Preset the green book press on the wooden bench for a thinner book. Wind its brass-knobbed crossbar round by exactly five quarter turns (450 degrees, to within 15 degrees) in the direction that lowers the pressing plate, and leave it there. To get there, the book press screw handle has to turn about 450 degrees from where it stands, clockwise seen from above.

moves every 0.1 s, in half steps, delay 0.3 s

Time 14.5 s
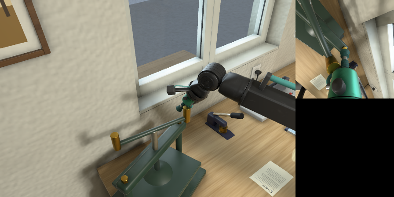C537 R523627395454583530467452581040e565592370

R510502400501488502500
R495502401501488504500
R477502404501486504500
R462502410503484503500
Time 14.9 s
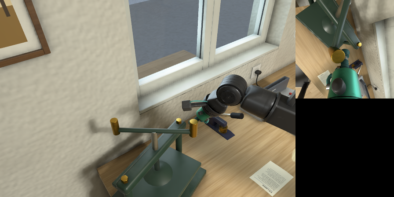C537 R528628376451583527461452579040e572593353

R444502419502484506500
R431504425503486507500
R420504436503488507500
R415502449502488506500
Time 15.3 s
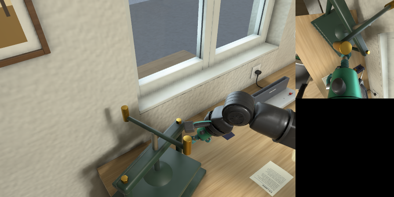C537 R521628360446581524456449574040e569595339

R404502461502490506500
R398502478503492507500
R397504494501494508500
R398502508500496506500
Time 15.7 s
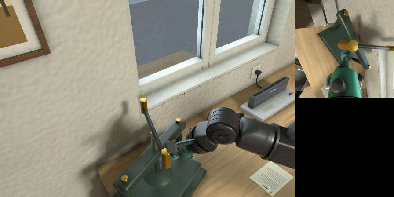C537 R504629349441578521452446569040e556596331

R400502525501498504500
R405502542501500504500
R412504556501504504500
R421504568501506502500
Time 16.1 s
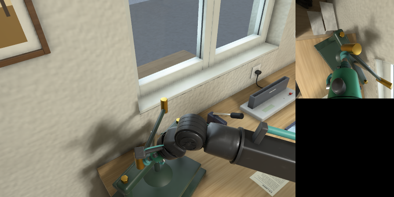C537 R484629349437575519453443567040e537598333

R433504578501506502500
R443504588501506502500
R455504596500508500500
R465504601500510500500
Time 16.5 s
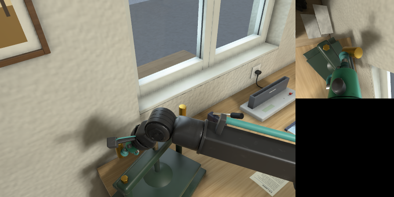C537 R468630362436574522456442568040e522598343

R477504603499510498500
R489504607501510497500
R504500607501510497500
R519498602499510496500
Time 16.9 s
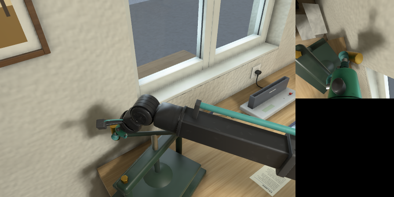C537 R461630383438574526461442572040e514598359

R535496594499512496500
R551498590499512496500
R567498577497510497500
R580500564496510495500
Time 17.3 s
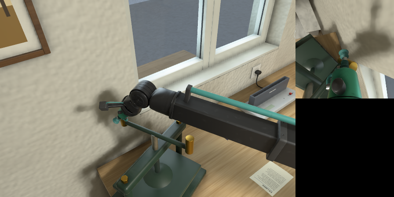C537 R464631401442576530465443574040e514598375

R589504550496508495500
R595506537496508495500
R598506521496508495500
R601506507496506495500
